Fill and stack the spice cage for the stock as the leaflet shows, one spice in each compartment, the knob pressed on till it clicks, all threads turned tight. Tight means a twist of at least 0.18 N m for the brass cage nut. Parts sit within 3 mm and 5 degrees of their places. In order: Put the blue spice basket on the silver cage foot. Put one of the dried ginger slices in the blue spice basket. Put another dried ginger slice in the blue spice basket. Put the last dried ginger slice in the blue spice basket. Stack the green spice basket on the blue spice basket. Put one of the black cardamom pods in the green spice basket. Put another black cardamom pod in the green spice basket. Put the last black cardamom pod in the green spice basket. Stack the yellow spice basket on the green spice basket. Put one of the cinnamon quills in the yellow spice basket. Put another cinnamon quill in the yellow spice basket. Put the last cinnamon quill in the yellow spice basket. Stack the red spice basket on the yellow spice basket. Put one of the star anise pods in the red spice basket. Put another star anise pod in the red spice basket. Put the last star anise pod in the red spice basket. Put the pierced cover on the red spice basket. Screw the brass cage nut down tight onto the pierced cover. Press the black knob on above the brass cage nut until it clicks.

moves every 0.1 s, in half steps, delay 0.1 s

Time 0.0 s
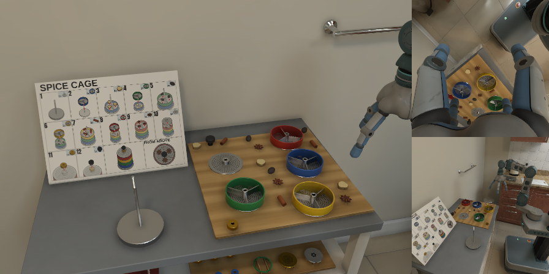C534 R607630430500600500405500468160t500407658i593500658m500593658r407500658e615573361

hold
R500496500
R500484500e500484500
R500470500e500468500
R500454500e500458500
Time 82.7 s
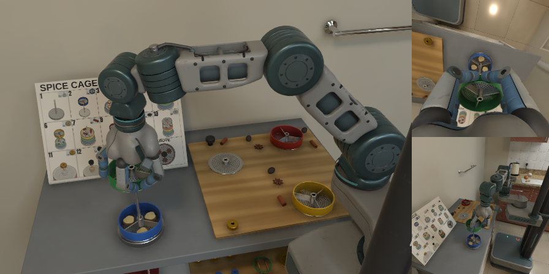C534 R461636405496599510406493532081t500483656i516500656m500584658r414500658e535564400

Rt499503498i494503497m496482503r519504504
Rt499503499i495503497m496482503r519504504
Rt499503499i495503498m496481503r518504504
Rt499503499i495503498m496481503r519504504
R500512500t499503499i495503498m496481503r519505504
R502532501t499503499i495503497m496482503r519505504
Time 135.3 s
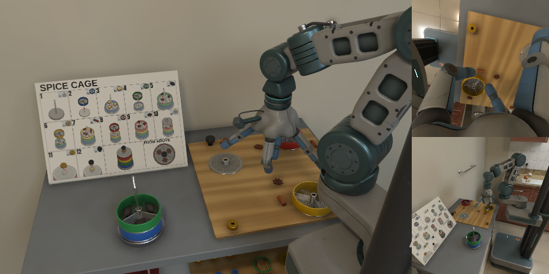C534 R540644434500600500538500593035t500473657i624500638m500527657r376500638e587547390

R540514505e550494534
R540514507e543494523
R556522510499502502500e547494524
R578536511e554492522
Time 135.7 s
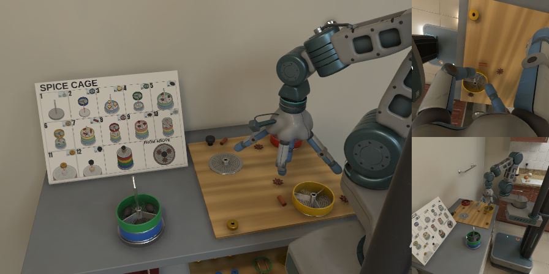C534 R549648435500600500538500593035t500473657i624500638m500527657r376500638e598546398

R590546513500502500500e548492520
R585552511500502500500e532494517
R565552509e515498518
R542548508500502500500e497502520
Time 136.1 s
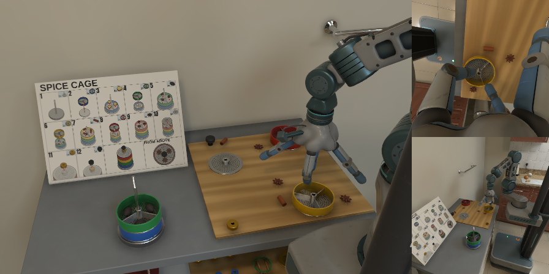C534 R567658438500600500539500592035t500473657i624500638m500527657r376500638e607545403

R520534504e492502516
R506514500
hold
hold
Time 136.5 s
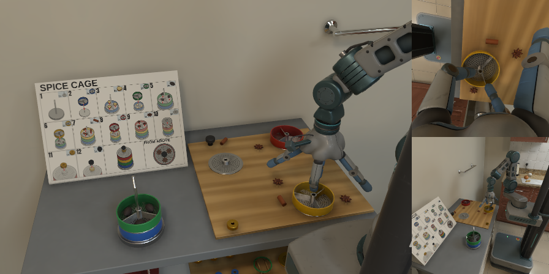C534 R571664438500600500540500592035t500473657i624500638m500527657r376500638e607545406

hold
Rt500496502i498500502m500504502r502500502
Rt500479506i491500508m500521506r509500508
Rt500455505i480500514m500544505r520500514
Rt500449499i474500516m500555499r526500516
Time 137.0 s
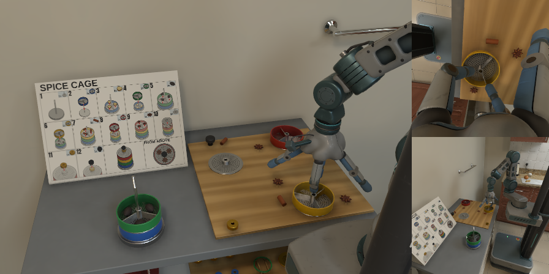C534 R571664438500600500540500592049t500466660i621500641m500533660r379500641e607545406

Rt500457494i478500512m500546494r522500512
hold
hold
hold
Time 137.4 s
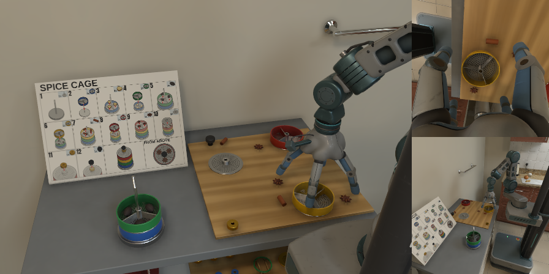C534 R571664438500600500540500592160t500408658i595500657m500591658r405500657e607545406

R499504502t500500499i498500500m500500499r502500500
R501520503t500511500i488500500m500488500r513500500
R501538503500502500500t500512500i488500500
R500550500t500511500i489500500m500488500r511500500e470514532
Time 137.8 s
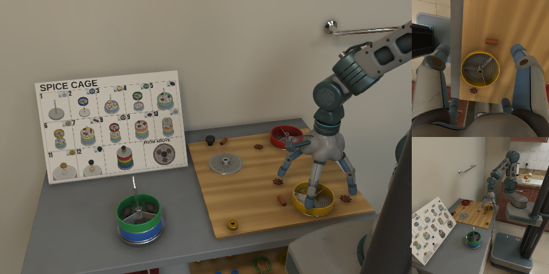C534 R571665439500600500540500592160t500410658i590500658m500589658r410500658e605546407

R500552500t500500499i499500500m500499500r501500500e470518532
R503546499t500502500i496500501m500496501r504500501e472520528
R500536500t500504500i496500500m500497500r504500500e484518518
R500520500i497500500e493512508
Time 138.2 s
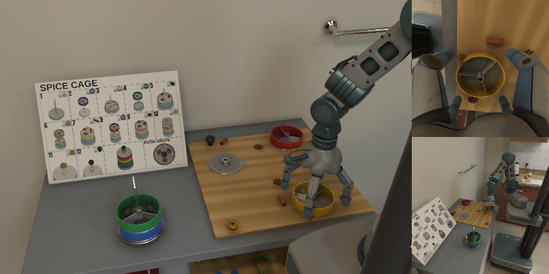C534 R571677439501600499541500591140t500420658i580500658m500579658r420500658e597550415

Ri498500499e499504502
Rt500503500i497500500m500497500r503500500
Rt500500499i499500500m500500499r500500499
Rt500504500i496500500m500496500r504500500
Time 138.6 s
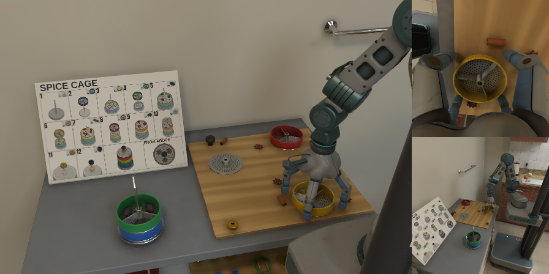C534 R571679439500600500541500591131t500425657i576500658m500575658r424500658e597551415

Rt500505500m500496500r504500500
Rt500506500m500495500r505500500
Rt500505500i496500500m500496500r505500500
Rt500505500i496500500m500496500r505500500
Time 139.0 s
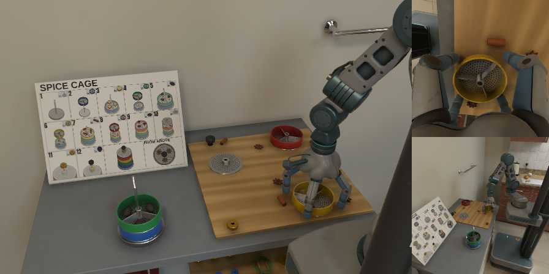C534 R571679439500600500541500591122t500430657i573500658m500571658r428500658e597551415

Rt500506500i496500500m500495500r505500500
Rt500505500i496500500m500495500r505500500
Rt500505500i496500500m500495500r505500500
Rt500505500i496500500m500495500r505500500
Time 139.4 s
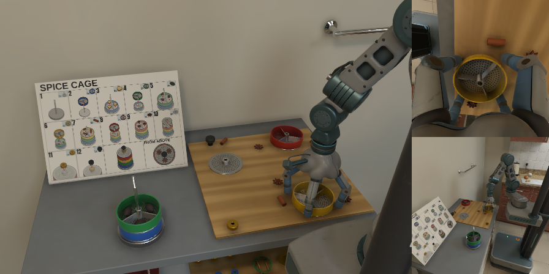C534 R571679439500600500541500591109t500437657i568500658m500565658r435500657e597551415

Rt500500501i496500500m500495500r505500500
Rt500498500i496500500m500495500r505500500
Ri496500500m500501500r501500500
Ri496500500m500501500r499500500
Ri496500500
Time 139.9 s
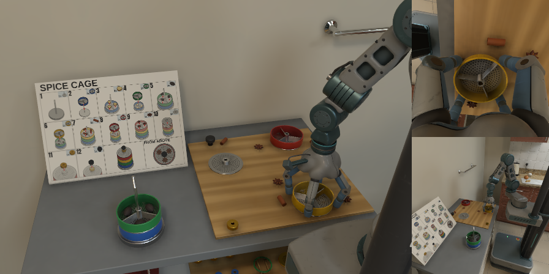C534 R571679439500600500541500591108t500436657i563500658m500563658r438500657e597551415

Rt500503500i496500500m500495500r505500500
Rt500508499i489500499m500487499r514500499
Rt500513499i481500498m500480498r521500498
Rt500513499i480500498m500480498r521500498
Rm500480498
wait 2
R494478498500494500500
R484456497500488500500e528488472
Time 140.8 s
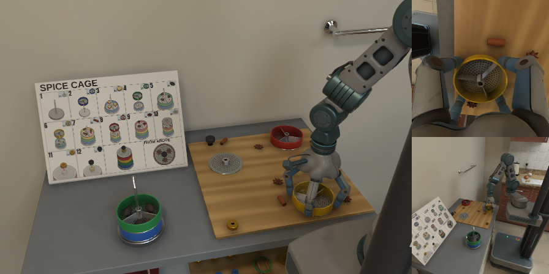C534 R570677439500600500539500592102t500439657i561500657m500561657r439500657e598550414

R460440493500482500500e527488463
R437434487500478500500e512492470
R417436485500474500500
R409442482500474500500
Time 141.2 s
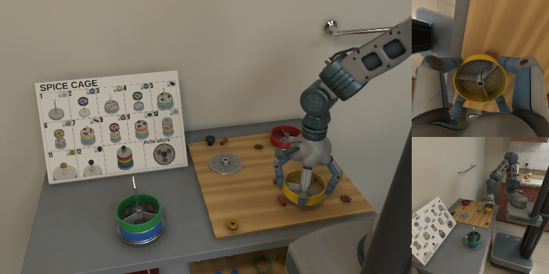C534 R558664436500600500524500597102t500439657i561500657m500561657r439500657e601548408

R407448482500476500500
R405450483500476500500
R403452482498476499500
R403456482498478499500
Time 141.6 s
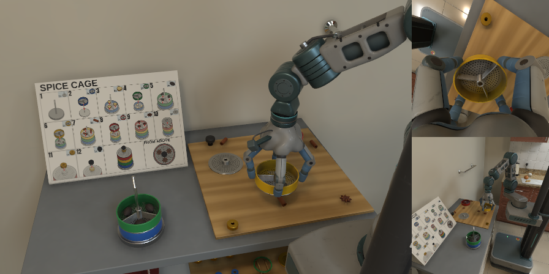C534 R541654433500600500508500600102t500439657i561500657m500561657r439500657e596548408

R403458482499478502500
R403458480499476502500
R401460480500476500500
R399462481500478500500
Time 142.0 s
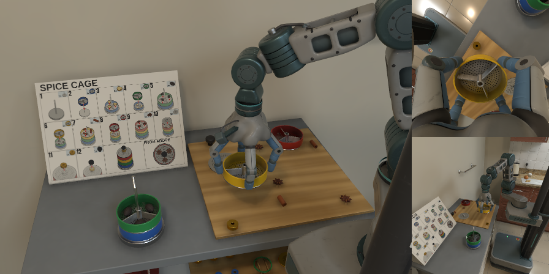C534 R520644429500600500491500600102t500439657i561500657m500561657r439500657e584549411

R399464481502478501500
R399464481502476501500
R399466479499476502500
R399470479499476502500
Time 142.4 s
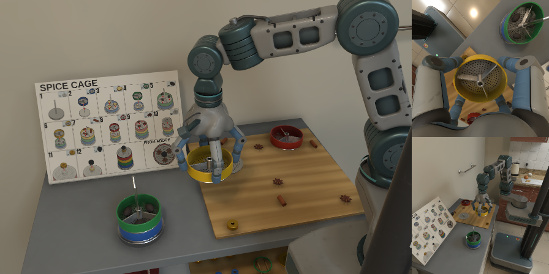C534 R498637425501600500474500596102t500439657i561500657m500561657r439500657e568551412

R399472481500476500500
R395474480502474501500
R393478479501472503500
R398484478499472502500
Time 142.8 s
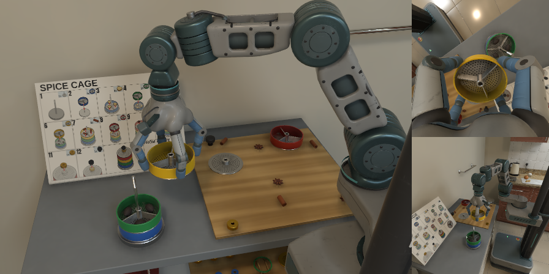C534 R475631420500600500456500590102t500439657i561500657m500561657r439500657e549556411

R409498482500474500500e415542490
R425512485502474501500e426542488
R454524491501480503500
R480530496501488503500
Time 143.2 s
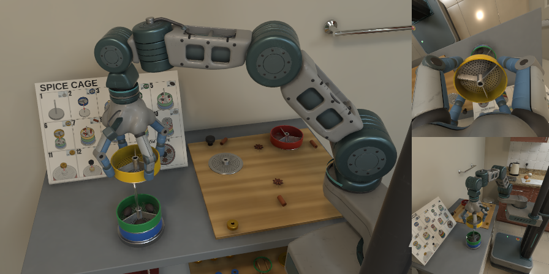C534 R456632417501600500438501578102t500439657i561500657m500561657r439500657e528566409

R496520501
R498506499
R500500500
hold
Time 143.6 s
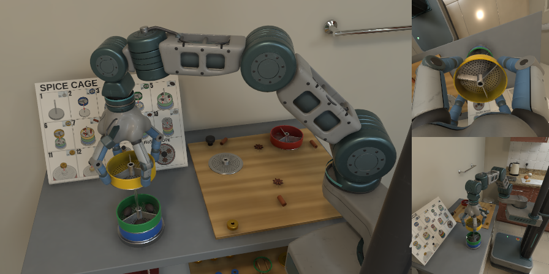C534 R456635417500600500436500577102t500439657i561500657m500561657r439500657e527567408

hold
hold
R503502499500498500500
R503504499
R501506498
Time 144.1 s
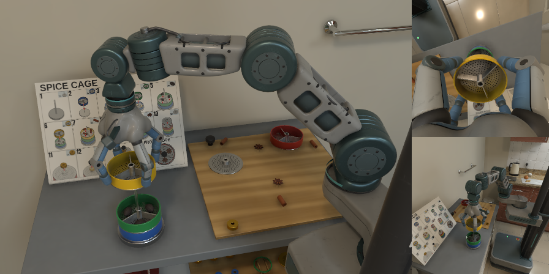C534 R456635416500600500436500577102t500439657i561500657m500561657r439500657e528567408

R500508500
R500510500
R502508501
R500506500
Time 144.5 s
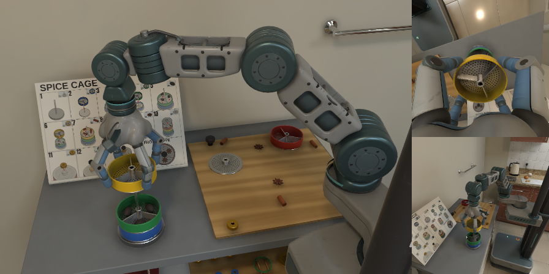C534 R456637417500600500436500577102t500439657i561500657m500561657r439500657e528567409

Rm501480498
Rm501480498
Rm501480498
R501502498m501480498
R501520498m501480498
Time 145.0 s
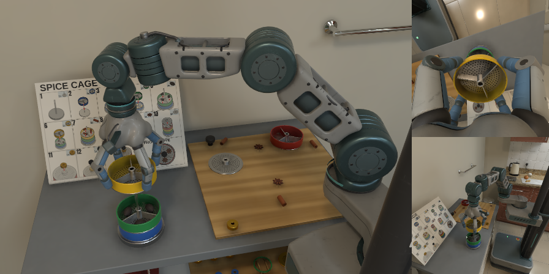C534 R456638416500600500436500577102t500439657i561500657m500561657r439500657e527567409

R500540500m501480498
R500558500m501480498
R500568500m501480498
R503570499m502480498
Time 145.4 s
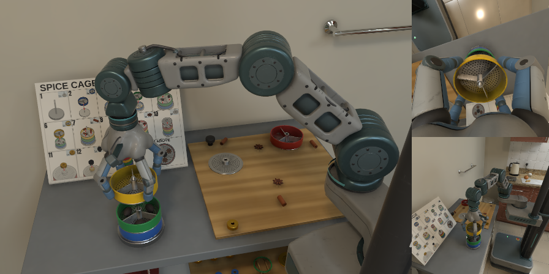C534 R456650417500600500436500577102t500439657i561500657m500561657r439500657e526570409

R503566499m502480498
R501554498m502480498
R500538500m502480498
R500520500m502480498
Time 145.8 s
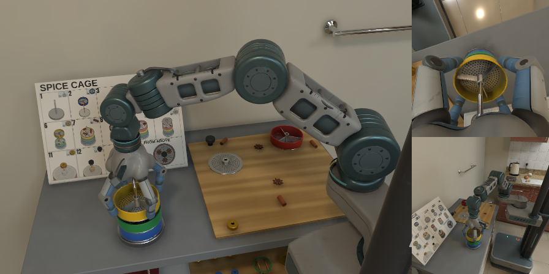C534 R456662417500600500436500577102t500439657i561500657m500561657r439500657e524574409

Rm502480498
Rm502480498
Rm502480498
Rt500511500i487500499m502481498r514500499
Rt500505502i494500501m501488501r507500501
Rt500495503i521500501m501501503r479500502
Rt500478502i543500494m500517503r458500494
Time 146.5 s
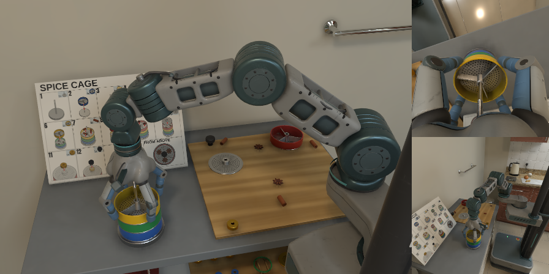C534 R456662417500600500436500577103t500439658i561500658m500561658r439500658e524574409

R503502499t500473500i552500486m500531499r448500486
Rt500476497i538500484r458500481
Ri520500488m500517496
Ri512500491m500507498r488500491
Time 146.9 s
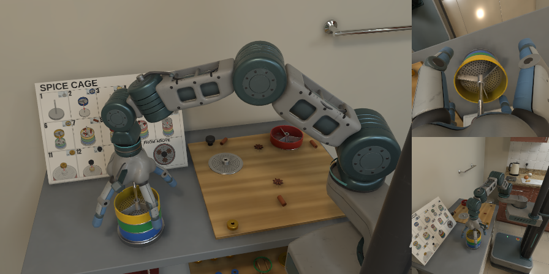C534 R456662416500600500436500577160t500410658i613500646m500589659r385500645e524574409

Rr494500495
R500496500i506500495
R500474500r498500498
R502450501500502500500
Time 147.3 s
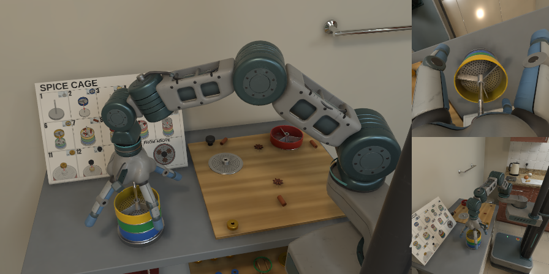C534 R456662416500600500436500577160t500407657i623500639m500594657r377500639e525573409

R513434504500504500500
R527430507500506500500t500506500m500494500
R551438513500508500500t500512500m500488500
R573452516498510499500t500512500m500488500e571466513
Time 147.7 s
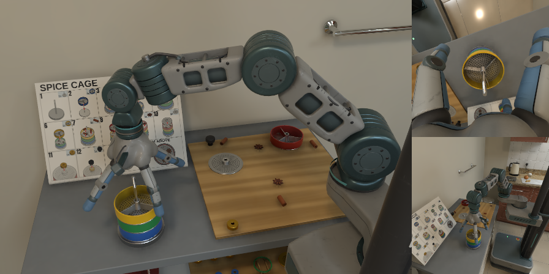C534 R460648417499600500439499579160t500411658i624500638m500590658r376500638e532566410

R588470521499512497500t500511500m500489500
R597486524501512498500t500511500m500489500
R600498523501510498500t500511500m500489500
R602506523498510499500t500511500m500489500
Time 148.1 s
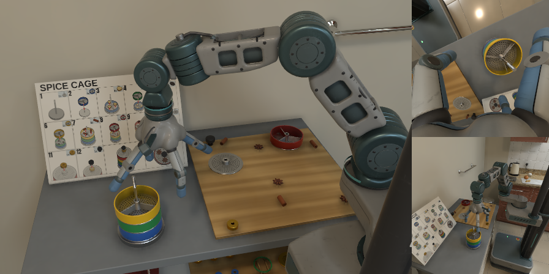C534 R476642421499600501445499583133t500425658i624500638m500577658r376500638e546560412

R600512523498510499500t500511500m500489500
R600516523499510497500t500511500m500489500
R598518522501510498500t500511500m500489500
R597522524500510500500t500512500m500489500
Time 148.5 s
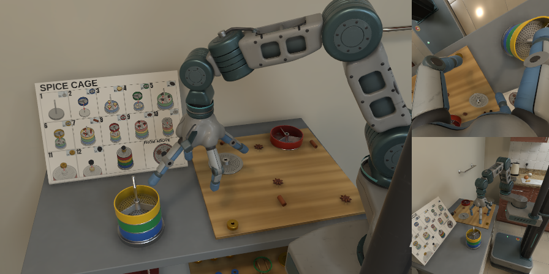C534 R498645426500600500451500587106t500439658i624500638m500564658r376500638e564554413

R597526524498510499500t500512500m500488500
R597530524499510497500t500512500m500488500
R595532523501510498500t500513500m500488500
R594536521500510500500t500513500m500487500
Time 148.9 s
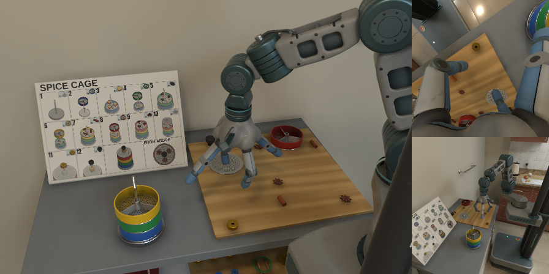C534 R522651432500600500458500591073t500456658i624500638m500548658r376500638e583550412

R592540520498510499500t500511500m500487500
R588544521498512499500t500506500m500488500
R580550520500512500500t500505498i499500501m500494498
R570554517501510498500t500512495i495500504m500483493r503500502
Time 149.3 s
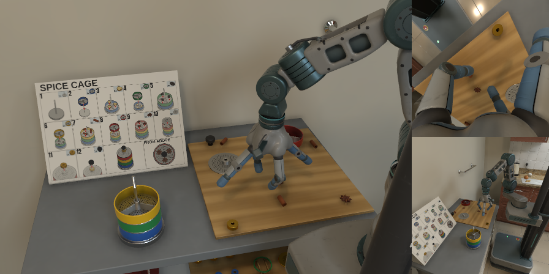C534 R539659436500600500465500594048t500468658i624500638m500535658r376500638e590549412

R547552510501508498500t500504499i499500500m500494498r501500500e502514507
R525544506500506500500t500506498i496500503m500489496r503500503
R512526502t500493503i503500498m500506504r498500498
hold
